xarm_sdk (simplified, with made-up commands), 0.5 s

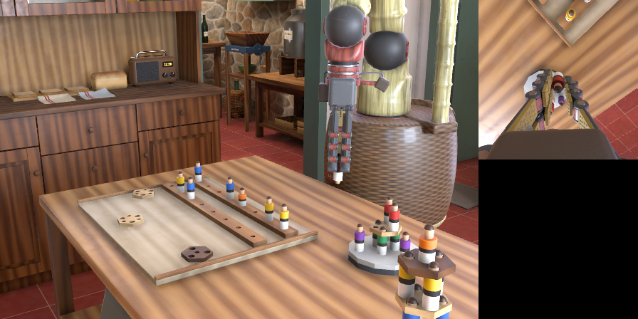R 421 450 198, 1 -1 -100, -48 -88 0, 18. Base. Camera 981 1478 537, -30 -91 -28, -95 32 -2
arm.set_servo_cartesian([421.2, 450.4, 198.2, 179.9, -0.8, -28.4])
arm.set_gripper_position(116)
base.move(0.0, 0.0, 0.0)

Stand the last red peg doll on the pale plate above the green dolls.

arm.set_servo_cartesian([377.9, 529.9, 198.1, 179.9, -0.3, -33.9])
arm.set_gripper_position(2)
base.move(0.2, 0.1, 0.0)
